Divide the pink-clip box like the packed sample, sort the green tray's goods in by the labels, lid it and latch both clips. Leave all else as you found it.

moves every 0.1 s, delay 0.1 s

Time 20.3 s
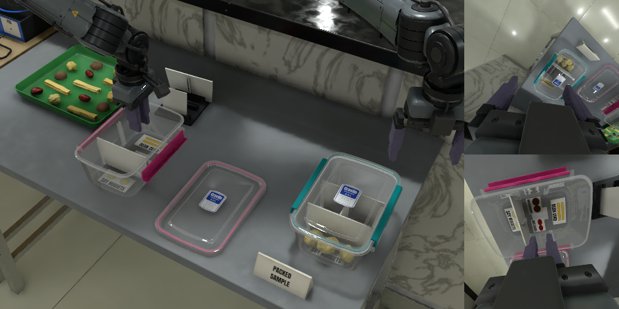C543 R450714507501600501547499588024e382606502 L584672435500600500400500508094e549627518

R525502556502498499500
R526503555502499499500
R525503555502499499500
R525503555502499499500
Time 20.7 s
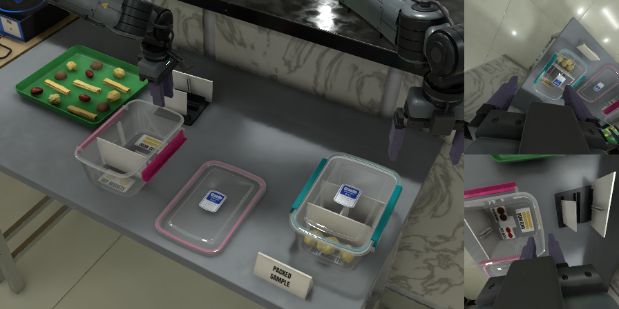C543 R461715531502600504545495589027e388614508 L584672435500600500400500508094e549627518

R525504554502498499503
R525504552
R523503548501499499500
R516502536
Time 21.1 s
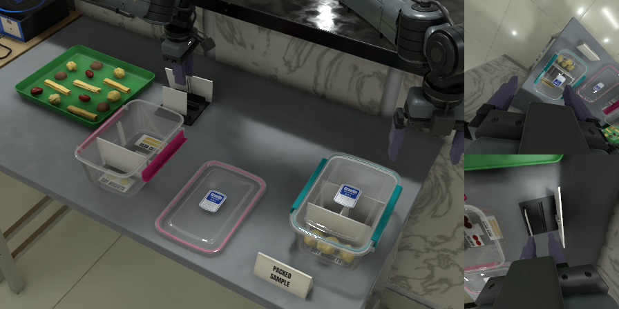C543 R472717555503600506543493590027e399622517 L584672435500600500400500508094e549627518

R510501522501499500500
R504501509
R501500503
R500500500
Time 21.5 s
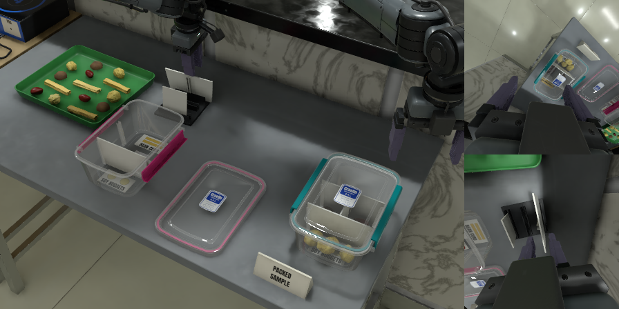C543 R476717563503600507542492590030e405625522 L584672435500600500400500508094e549627518

hold
hold
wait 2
R502506499
R504513499
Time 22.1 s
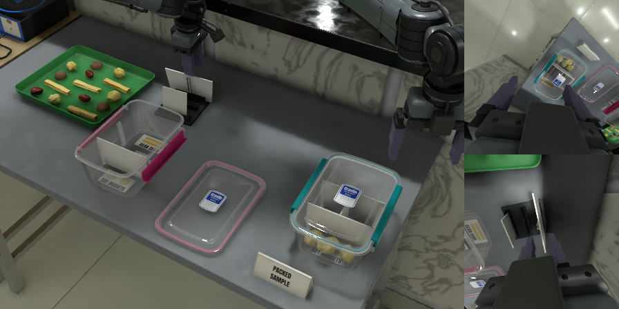C543 R476717563503600508542492590030e405625522 L584672435500600500400500508094e549627518

R505518500
R504522501
R503523502500500499500
R501522502500500499470
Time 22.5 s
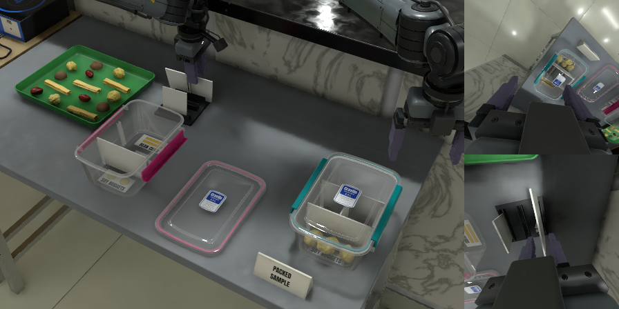C543 R478725563503600508542492590030e410625522 L584672435500600500400500508094e549627518

R500519502
R501515502
R501508502
hold
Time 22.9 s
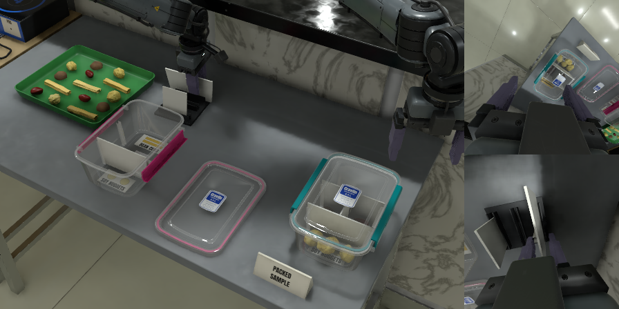C543 R478733564504600508542491591030e414626524 L584672435500600500400500508094e549627518

hold
R500500499
hold
hold
R500492499
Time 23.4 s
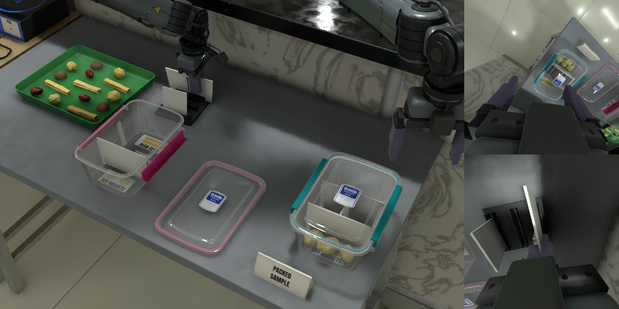C543 R478734565504600508542491590006e415626524 L584672435500600500400500508094e549627518

R499481498501500500500
R497467496505500499500
R496456492508500497500e467493490
R493453485509500496500
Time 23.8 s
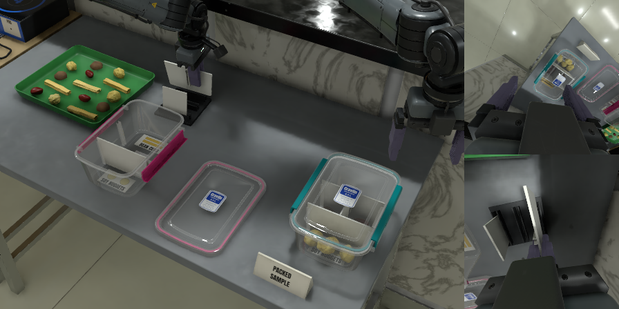C543 R478726564505599511542488590006e409625521 L584672435500600500400500508094e549627518

R490457480508501496500
R485473467502501497500
R479490456496502499500
R476499450493502501500
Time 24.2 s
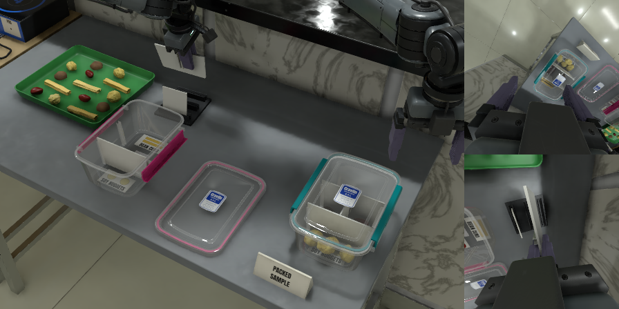C543 R473709554511597519542478588006e395620515 L584672435500600500400500508094e549627518

R476502449492502501500
R476503449492502500500
R476502450492503500500
R476502450491503501500
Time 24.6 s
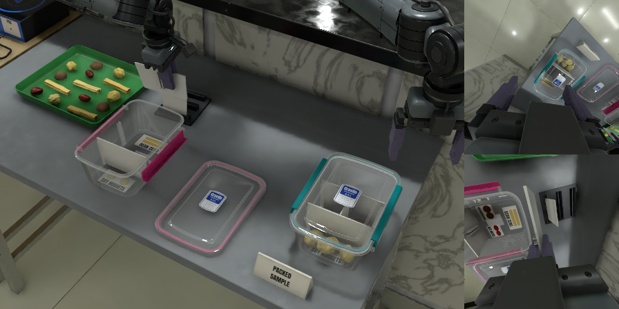C543 R463709532511599508545488589006e384612508 L584672435500600500400500508094e549627518

R478502453492502501500
R483502465494502500500
R489502477496501500500
R495501490
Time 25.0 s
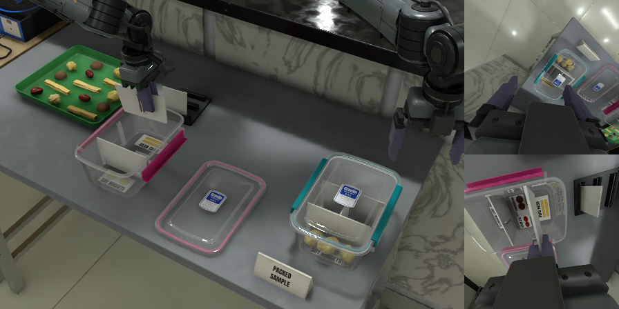C543 R454709512510599497548498588006e377605504 L584672435500600500400500508094e549627518

R498500497
hold
R500500500
hold
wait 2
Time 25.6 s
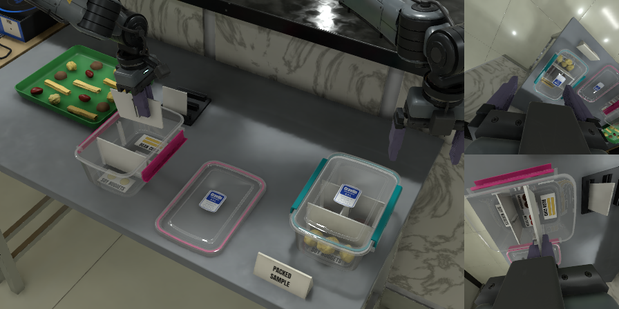C543 R452710509510599495548500588006e376604504 L584672435500600500400500508094e549627518

R499505501498500497500
R497510501496500494500
R496515502496500492500
R497517500496500492500
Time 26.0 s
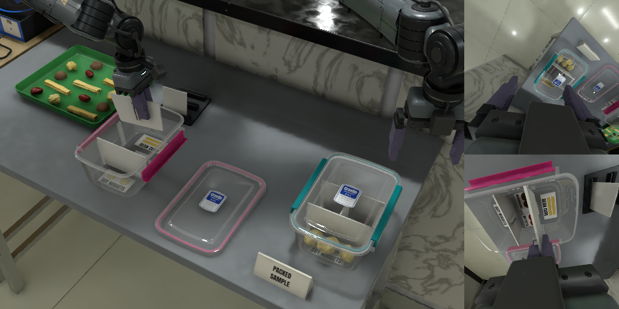C543 R452713510515598492548500588006e374603505 L584672435500600500400500508094e549627518

R499516500497500495500
R499514500
R501511500
R502509500
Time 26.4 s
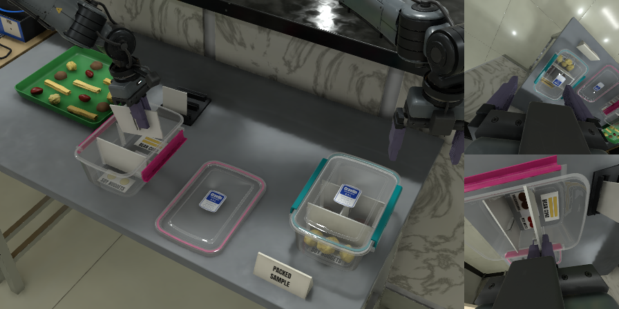C543 R451720510521597489548500588006e373604507 L584672435500600500400500508094e549627518

R502507500
R501506499501500501500
R501507499502500503500
R501508499503500506500
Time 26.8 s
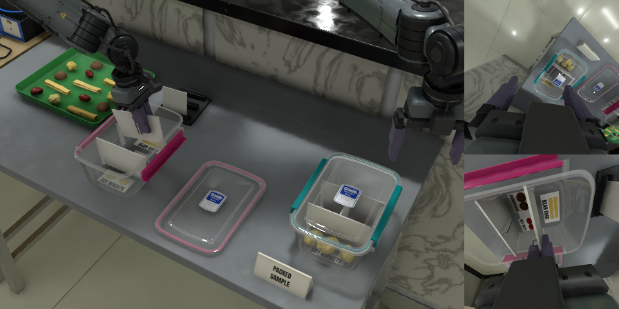C543 R452723509520597490548500588006e376606507 L584672435500600500400500508094e549627518

R500508500503500507500
R500508500504500508500
R499509500505500509500
R500510500505500509500
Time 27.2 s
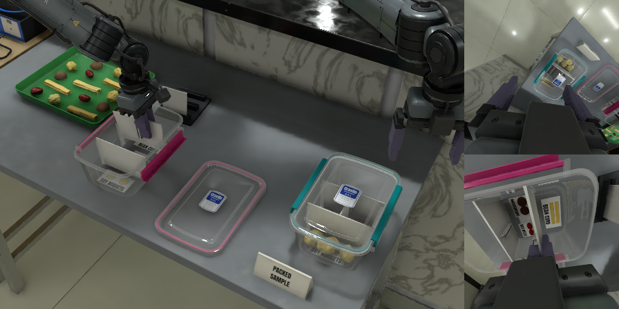C543 R452727509509599495548500588006e382609506 L584672435500600500400500508094e549627518

R500512500504500507500
R500513501502500505500
R500512500501500502500
R499511500
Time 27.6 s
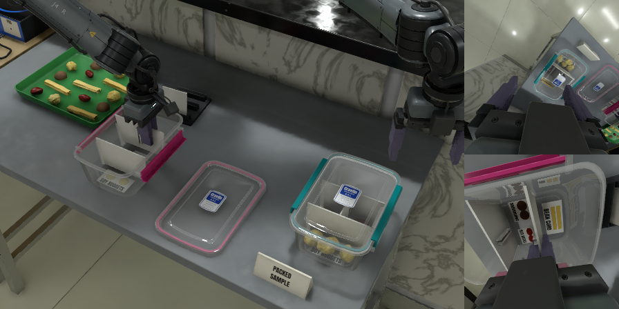C543 R452732509500600500548500588006e390613506 L584672435500600500400500508094e549627518

R499508500
R500506500
hold
hold
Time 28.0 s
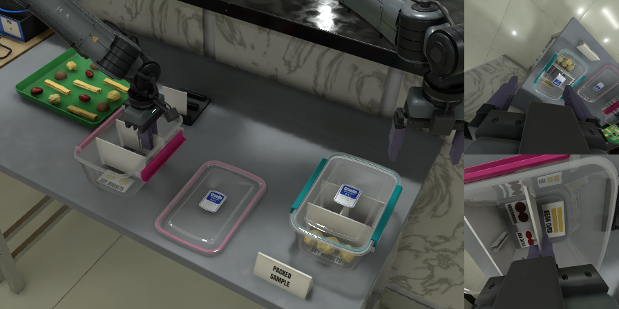C543 R452735509500600500548500588006e393614507 L584672435500600500400500508094e549627518

R500501500500500500514
hold
hold
hold
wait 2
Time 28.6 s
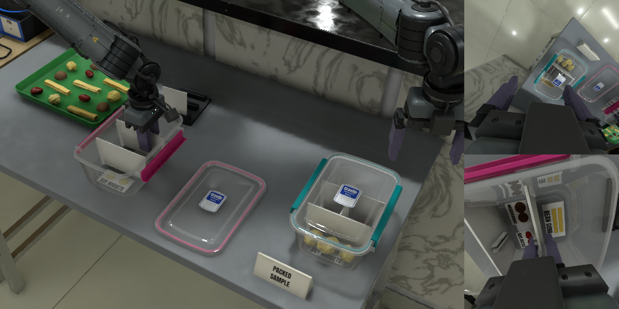C543 R452735510500600500548500588020e393615507 L584672435500600500400500508094e549627518

R500499500
R500493500
R500485499
R499474499
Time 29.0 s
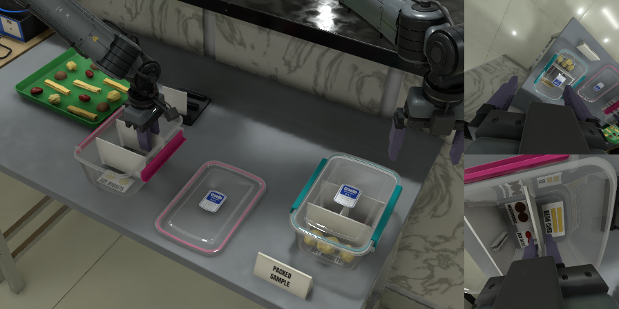C543 R452734510500600500548500588020e392614507 L584672435500600500400500508094e549627518

R500465501
R501461506
R504464514500500500507
R510478530500499501500
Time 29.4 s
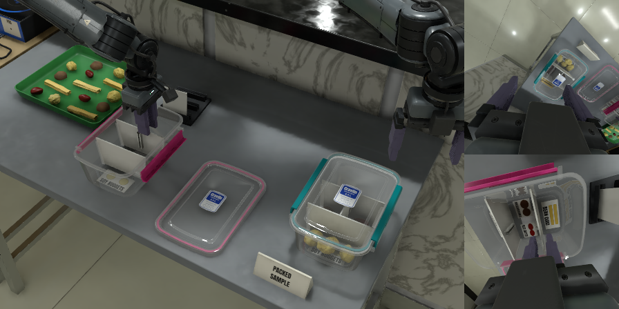C543 R452720510500600500548500588020e385610505 L584672435500600500400500508094e549627518

R515493544500498501509
R518501551501497500500
R516504550501497500500
R515505546500498500500
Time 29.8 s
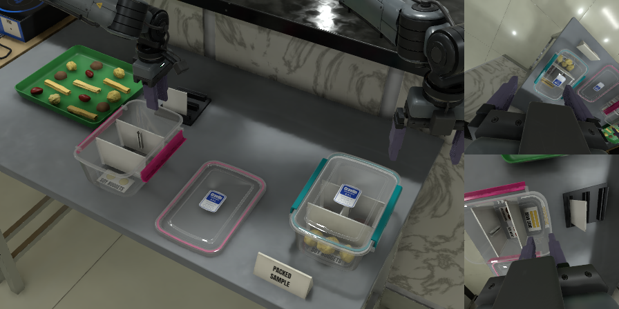C543 R457715527500600500545500589029e387613509 L584672435500600500400500508094e549627518

R513505542500498500500
R509504531
R506503519500499500500
R503501508
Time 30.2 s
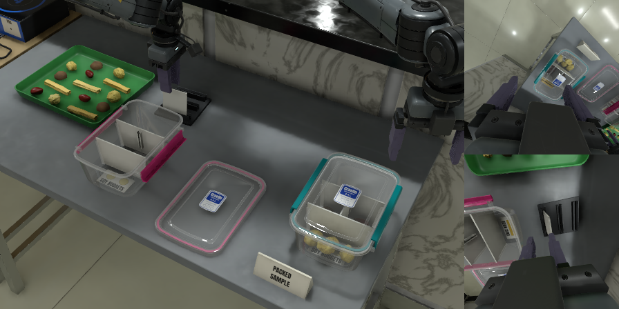C543 R463717545500600500543500590029e393619514 L584672435500600500400500508094e549627518

hold
hold
hold
hold
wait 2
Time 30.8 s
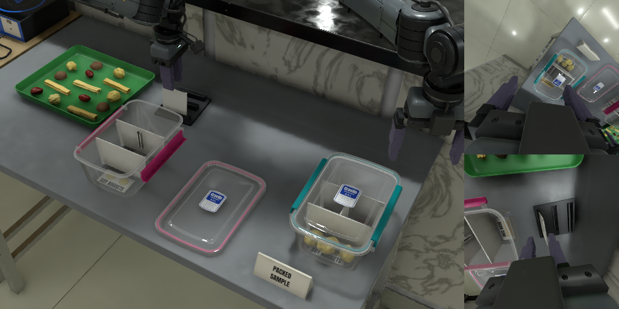C543 R464717547500600500542500591029e395619515 L584672435500600500400500508094e549627518

R499507499
R497513498
R498518497
R498522498
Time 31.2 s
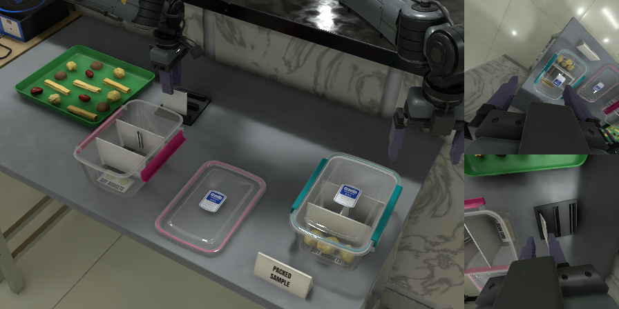C543 R463721546500600500542500591029e395619514 L584672435500600500400500508094e549627518

R500524499
R498529497499501500471
R502500499500500500500
R502500499
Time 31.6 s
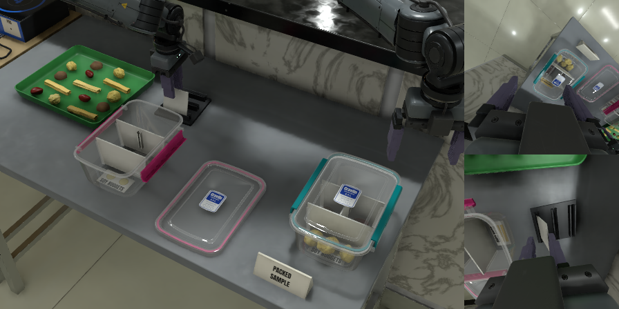C543 R463724547502600503542497591030e398619514 L583672435500600500400500508094e549626518

R502500500499500501510
hold
R500500500499500500516
hold
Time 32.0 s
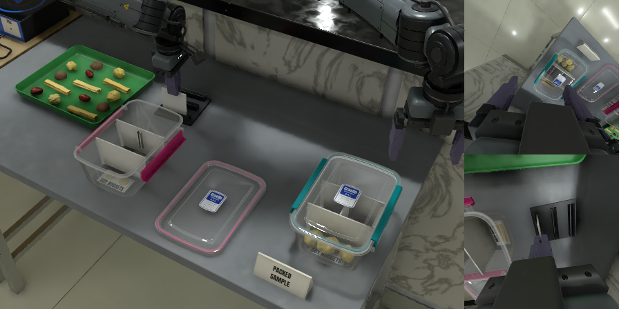C543 R464724548501600503542497591002e398620514 L584672435500600500400500508094e549627518

hold
L500500500
R500500500500500500494
hold
